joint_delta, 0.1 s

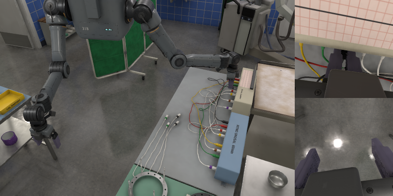R joints 29 -5 -10 67 3 -96 8, 585 -149 101, 0 0 -100, 0 -100 0, 94. L joints -3 28 111 61 17 -82 -49, -106 794 51, 4 13 -99, 97 -24 0, 11. Torso joints 591. Base. Camera 1197 501 996, -75 -16 -65, -19 98 -3

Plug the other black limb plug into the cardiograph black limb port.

L499508498490500503503489 B500500500
